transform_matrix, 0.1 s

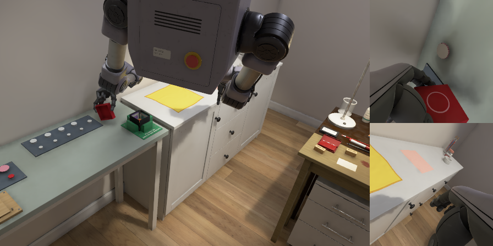R 622 -14 125, 0 0 -100, 100 0 0, 96, tips 15 -12 123, 26 105 124, 5 106 125, -16 106 122, -40 102 103. L 281 486 77, -73 -30 -62, 2 -91 41, 76, tips 15 -3 125, 25 -94 126, 5 -94 125, -12 -42 56, -28 -39 51. Base. Camera -777 -267 872, 80 25 -55, 36 -93 10
right matrix: 0.000 1.000 -0.001 0.622 1.000 0.000 0.001 -0.014 0.001 -0.001 -1.000 0.125; gripper: 0.096; thumb: 0.015 -0.012 0.123; index: 0.026 0.105 0.124; middle: 0.005 0.106 0.125; ring: -0.016 0.106 0.122; little: -0.040 0.102 0.103
left matrix: 0.685 0.024 -0.729 0.281 -0.283 -0.912 -0.296 0.486 -0.672 0.409 -0.618 0.077; gripper: 0.076; thumb: 0.015 -0.003 0.125; index: 0.025 -0.094 0.126; middle: 0.005 -0.094 0.125; ring: -0.012 -0.042 0.056; little: -0.028 -0.039 0.051
base: 0.000 0.000 0.000

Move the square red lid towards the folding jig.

right matrix: 0.000 1.000 0.000 0.622 1.000 0.000 0.000 -0.013 0.000 0.000 -1.000 0.125
left matrix: 0.675 -0.082 -0.734 0.271 -0.519 -0.760 -0.392 0.474 -0.525 0.645 -0.555 0.084; gripper: 0.061; thumb: 0.016 -0.015 0.125; index: 0.024 -0.086 0.126; middle: 0.005 -0.089 0.125; ring: -0.011 -0.041 0.057; little: -0.027 -0.039 0.051
